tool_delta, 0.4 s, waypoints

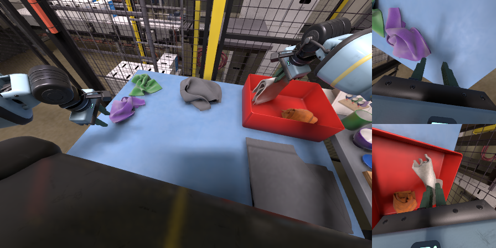R 401 328 481, 9 91 40, -19 -37 91, 9. L -326 393 307, 0 97 26, 2 26 -97, 39. Base. Head 14 54. Camera 500, 0 81 58, 100 0 0

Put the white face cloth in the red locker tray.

R502500510500500533497 L500500500500500500499 B500500500
